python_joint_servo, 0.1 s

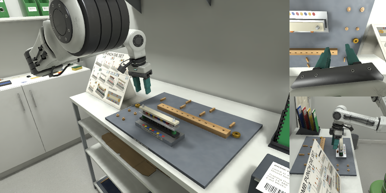R joints -99 72 89 114 -71 -91 -24, 651 260 146, 13 3 -99, -19 98 0, 46. Torso joints 486. Base. Camera 169 -333 443, 58 71 -40, 75 -66 -7
arm.servo_j([-1.736, 1.265, 1.550, 1.983, -1.243, -1.589, -0.413])
arm.gripper.move(0.046)
torso.move(0.486)
base.move(0.000, 0.000, 0.000)

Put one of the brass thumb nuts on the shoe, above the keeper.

arm.servo_j([-1.730, 1.219, 1.542, 1.911, -1.145, -1.592, -0.685])
torso.move(0.485)
